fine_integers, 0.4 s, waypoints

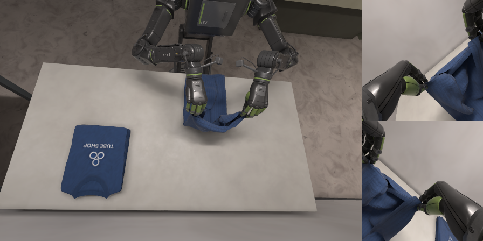R 618 -101 1095, 34 6 -94, 92 17 35, 0, tips 14 38 126, 22 53 126, 3 53 127, -13 47 122, -28 49 109. L 621 99 1093, 33 -6 -94, -93 17 -33, 0, tips 14 -39 125, 21 -53 126, 4 -53 126, -13 -47 122, -27 -49 110. Base. Camera 874 -235 1740, -31 9 -95, 0 100 10
61769,-10094,109508,18538,22155,3971,0,1432,3840,12593,2236,5338,12650,276,5287,12734,-1270,4714,12175,-2785,4938,10943,62053,9924,109301,-18601,22206,-3810,0,1440,-3913,12498,2139,-5306,12605,352,-5297,12564,-1264,-4726,12200,-2732,-4880,10952,0,0,0

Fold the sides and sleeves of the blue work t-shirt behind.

65054,-10008,109427,18438,22208,4078,0,1624,5926,11829,2047,4221,12234,434,4421,12321,-1268,4734,12172,-2779,4953,10942,65320,9971,109201,-18591,22186,-3835,0,1655,-5632,11824,2029,-4321,12229,413,-4784,12348,-1263,-4715,12197,-2715,-4920,10949,-3020,12,-19
